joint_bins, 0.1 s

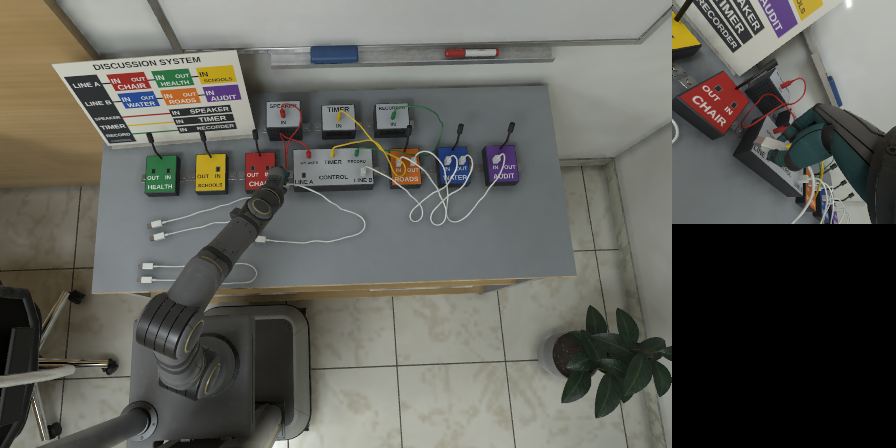R joints 23 12 -2 121 108 1 -128, 491 -193 129, 10 -26 -96, 98 -13 14, 5, tips 14 27 104, 13 51 105, 6 37 54. Torso joints 477. Base. Camera 113 -289 1280, 23 -2 -97, -4 -100 2

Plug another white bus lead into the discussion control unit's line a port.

105 139 108 118 86 117 167 0 128 128 128 128 128 128 128 128 128 127 128 128 128
